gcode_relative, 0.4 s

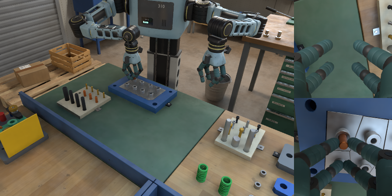R 358 -33 955, 0 0 -100, 17 99 0, 9, tips 19 -12 131, 19 13 131, -19 7 131, -19 -7 131. L 459 359 1067, 0 0 -100, 55 83 0, 27, tips 18 21 131, 19 -22 131, -19 -21 131, -19 21 131. Base. Camera 1346 405 1570, -77 -28 -57, -35 94 1

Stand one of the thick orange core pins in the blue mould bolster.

T1 G91 G1 X9.4 Y-8.8 Z13.9 A0.0 B0.0 C0.0 S14.3
T1 M100 (thumb) 0.0 -4.0 0.4
T1 M100 (index) 0.0 2.0 0.4
T1 M100 (middle) 0.0 7.1 0.4
T1 M100 (ring) 0.0 -7.4 0.4
T2 G91 G1 X0.0 Y0.0 Z0.0 A0.0 B0.0 C0.0 S27.2
